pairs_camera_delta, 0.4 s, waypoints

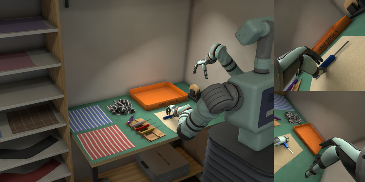R 381 -98 1860, -2 90 44, -59 -37 72, 81, tips 13 -10 103, 18 89 104, 3 90 105. L 209 153 1949, -24 62 75, 41 76 -50, 19, tips 12 -23 105, 17 -55 105, 3 -55 105. Base. Camera 1013, 2 -90 -44

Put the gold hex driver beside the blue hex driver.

R: rotation rx=+0.1 ry=+0.0 rz=+0.0 | L: position x=+0 y=-2 z=-2 grip=+10 thumb thumb_x=+1 thumb_y=+5 thumb_z=+0 index index_x=+0 index_y=-5 index_z=+0 middle middle_x=+0 middle_y=-5 middle_z=+0
